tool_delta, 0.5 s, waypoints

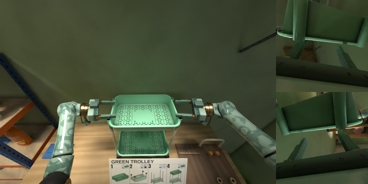R 214 414 390, -95 20 25, -24 5 -97, 84. L -136 423 393, 95 21 23, -23 -4 97, 84. Base. Head 0 38. Camera 1687, 0 61 79, 100 0 0

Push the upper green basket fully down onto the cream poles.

R528505518500500500500 L529497508500500500500 B500500500
